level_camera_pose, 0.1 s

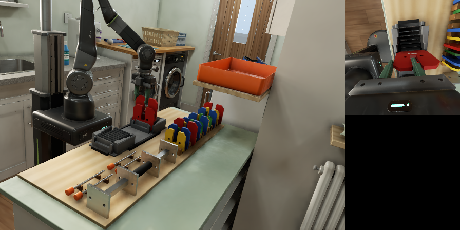R -94 410 1265, 0 100 -1, 87 -1 -49, 49. Base. Camera 573, 5 35 94, 99 -14 0
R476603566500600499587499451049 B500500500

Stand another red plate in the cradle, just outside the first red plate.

R476605566501600499587499451039
